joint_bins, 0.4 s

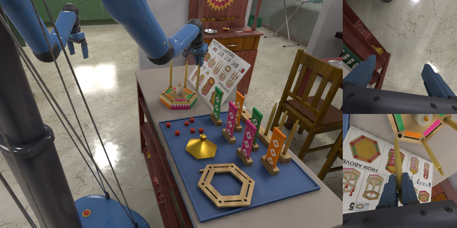R joints -2 36 63 -3 -74 7, 734 -203 1046, 42 -4 -91, 8 100 0, 14. L joints 27 17 96 0 -114 -27, 482 418 1044, 0 0 -100, 0 100 0, 94. Torso joints 845. Base. Camera -376 -631 1535, 72 38 -57, 49 -87 3

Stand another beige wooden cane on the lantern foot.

123 132 109 126 142 134 1 128 128 128 128 128 128 255 128 128 128 128
